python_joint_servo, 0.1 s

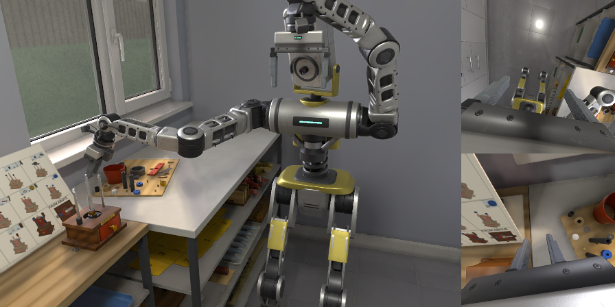R joints 81 20 78 70 106 73 -8, 365 -722 143, 8 -46 -88, -99 -16 0, 32. L joints 147 -3 -116 43 -32 115 -134, 404 13 485, 0 0 -100, 0 -100 0, 110. Torso joints 359. Base. Camera 1306 192 624, -88 -35 -33, -36 93 -3
right.servo_j([1.421, 0.351, 1.363, 1.225, 1.858, 1.280, -0.134])
right.gripper.move(0.032)
left.servo_j([2.562, -0.054, -2.020, 0.744, -0.550, 2.010, -2.341])
left.gripper.move(0.110)
torso.move(0.359)
base.move(0.000, 0.000, 0.000)

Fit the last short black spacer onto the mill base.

right.servo_j([1.380, 0.448, 1.439, 1.202, 1.933, 1.233, -0.262])
